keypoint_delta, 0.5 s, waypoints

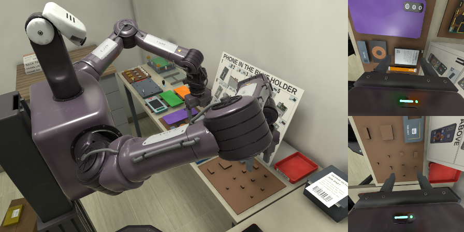R 204 635 575, 0 100 -1, 89 0 46, 61. L 38 681 927, 0 100 0, 89 1 46, 81. Base. Camera 723, -7 58 81, 99 11 0

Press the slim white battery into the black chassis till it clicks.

R500500500 L501513499 B500500500
